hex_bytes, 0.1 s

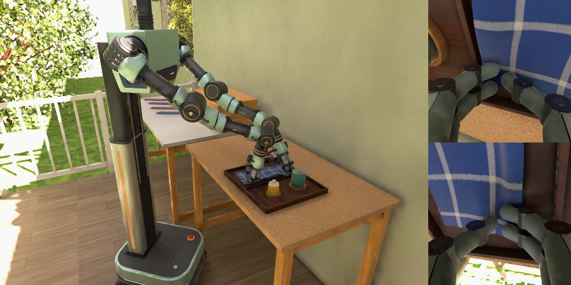R 148 648 1108, -24 94 23, 29 29 -91, 3, tips 0 -11 146, 12 9 146, -12 10 146. L 337 648 1173, 34 91 -25, -26 35 90, 2, tips 0 10 145, 12 -9 147, -12 -9 146. Base. Camera 677, -1 39 92, 100 2 0

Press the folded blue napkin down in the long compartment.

800800800800800800F4E800800800800800800800800800800800800800800800F4E800800800800800800800800800800800800
